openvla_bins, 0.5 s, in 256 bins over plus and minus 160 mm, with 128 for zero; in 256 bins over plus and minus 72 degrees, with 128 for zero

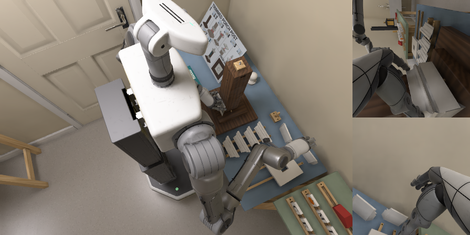R 568 134 1079, 41 18 89, 82 -50 -27, 104, tips 9 -10 133, 25 112 135, 7 113 135, -11 113 131. L 249 -92 1300, 80 -6 60, -37 -82 42, 69, tips 9 6 133, 17 -108 135, 7 -48 68, -11 -46 61. Base. Camera 1997, -8 -36 -93

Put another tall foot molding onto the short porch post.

128 128 128 128 128 128 255 128 128 128 128 128 128 128 128 128 128 128 128 129 131 135 128 128 128 132 128 128 128 128 128 128 128 128 128 128 128 128 128 128 128
